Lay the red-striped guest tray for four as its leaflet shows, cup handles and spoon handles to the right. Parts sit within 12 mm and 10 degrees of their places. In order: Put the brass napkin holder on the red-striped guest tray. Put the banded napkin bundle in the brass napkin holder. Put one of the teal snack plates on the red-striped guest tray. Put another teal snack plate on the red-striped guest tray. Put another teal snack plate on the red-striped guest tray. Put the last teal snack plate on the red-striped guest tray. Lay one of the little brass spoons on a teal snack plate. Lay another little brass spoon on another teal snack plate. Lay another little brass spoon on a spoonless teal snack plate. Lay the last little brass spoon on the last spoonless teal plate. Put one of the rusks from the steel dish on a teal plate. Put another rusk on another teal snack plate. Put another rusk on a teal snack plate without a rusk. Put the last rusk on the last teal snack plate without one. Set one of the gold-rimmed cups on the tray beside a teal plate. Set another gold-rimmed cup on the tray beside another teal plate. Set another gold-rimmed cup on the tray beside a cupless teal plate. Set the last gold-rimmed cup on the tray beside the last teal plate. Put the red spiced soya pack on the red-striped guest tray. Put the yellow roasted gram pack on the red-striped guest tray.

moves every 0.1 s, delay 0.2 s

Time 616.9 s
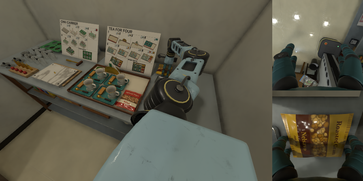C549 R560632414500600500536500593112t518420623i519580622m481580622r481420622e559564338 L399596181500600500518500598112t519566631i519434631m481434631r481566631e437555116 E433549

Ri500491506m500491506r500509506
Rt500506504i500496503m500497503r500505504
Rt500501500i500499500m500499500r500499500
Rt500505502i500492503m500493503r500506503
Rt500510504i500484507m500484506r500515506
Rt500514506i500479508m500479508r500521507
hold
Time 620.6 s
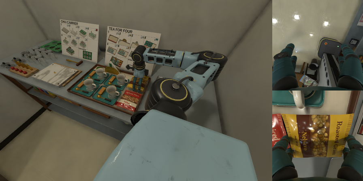C549 R506624372505599510536489593112t518426626i519576625m481575625r481425626e569562329 L399596181500600500518500598112t519566631i519434631m481434631r481566631e437555116 E433549

R501500500
R501505500
R501511499501499501500
R501513499
R501511499m500480507r500516506
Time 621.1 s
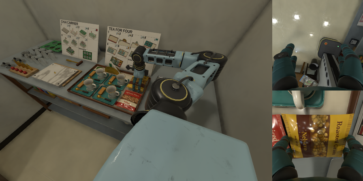C549 R505625372504599510536489593112t518426626i519576625m481575625r481425626e569562329 L399596181500600500518500598112t519566631i519434631m481434631r481566631e437555116 E433549

hold
R500503499500500500500t500510504i500485506m500485506r500512505
Rt500503501i500495502m500495502r500504502
Rt500499499i500501499m500501499r500499499
R500502499t500497498i500503498m500503498r500497498
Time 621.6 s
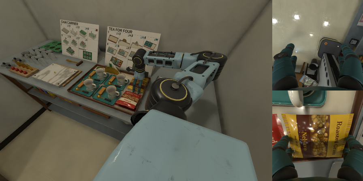C549 R505629372503599510536490593112t518425626i519575625m481575625r481424625e569562330 L399596181500600500518500598112t519566631i519434631m481434631r481566631e437556116 E433549

Rt500497498i500503498m500503498r500497498
Ri500501499m500502499
Rm500501500
Rt500498499r500497498
hold
Rm500499500
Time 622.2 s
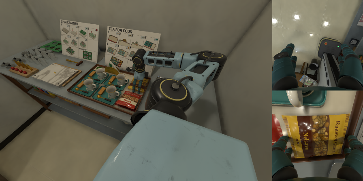C549 R505629372503599510536490593112t518422623i519578623m481579623r481422624e569562330 L399596181500600500518500598112t519566631i519434631m481434631r481566631e437555116 E433549

Rr500498499
hold
R501498499r500500501
R501486499
R505473500500501500500
R521466503499504500500r500501500e511503486
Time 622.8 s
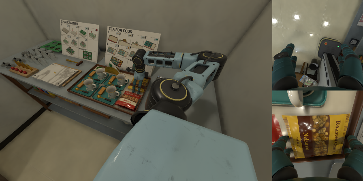C549 R505629372503599510536489593112t518421623i519578623m481578623r481420622e569562329 L399596181500600500518500598112t519566631i519434631m481434631r481566631e437555116 E433549

R539466506498506501500i500501499m500501499r500500499e517504477
R554470508497508501500t500499499i500502499m500502499e520504471
R562474510496509501500e520502469
R564476510496510501500e517501471
R564476510496510501500e513499476
